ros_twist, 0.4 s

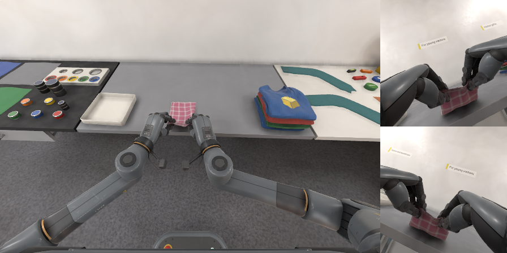R 516 3 850, 71 38 -60, 65 -3 76, 0, tips 15 39 124, 24 50 125, 6 51 126, -13 47 121. L 522 73 850, 68 -44 -59, -64 3 -76, 0, tips 17 -36 124, 24 -51 125, 6 -52 127, -13 -48 121. Base. Head 0 50. Camera 126 0 1294, 64 0 -77, 0 -100 0

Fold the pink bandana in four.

right_twist: {linear: {x: 0.053, y: -0.001, z: 0.041}, angular: {x: 0.00, y: 0.46, z: -0.01}}
right_gripper: {position: 0.000}
right_thumb: {thumb_x: 0.000, thumb_y: 0.000, thumb_z: 0.000}
right_index: {index_x: 0.000, index_y: 0.000, index_z: 0.000}
right_middle: {middle_x: 0.000, middle_y: 0.000, middle_z: 0.000}
right_ring: {ring_x: 0.000, ring_y: 0.000, ring_z: 0.000}
left_twist: {linear: {x: 0.054, y: -0.003, z: 0.042}, angular: {x: 0.02, y: 0.44, z: -0.02}}
left_gripper: {position: 0.000}
left_thumb: {thumb_x: 0.000, thumb_y: 0.000, thumb_z: 0.000}
left_index: {index_x: 0.000, index_y: 0.000, index_z: 0.000}
left_middle: {middle_x: 0.000, middle_y: 0.000, middle_z: 0.000}
left_ring: {ring_x: 0.000, ring_y: 0.000, ring_z: 0.000}
cmd_vel: {linear: {x: 0.000, y: 0.000}, angular: {z: 0.000}}
head: {pan: 0.00, tilt: 0.00}
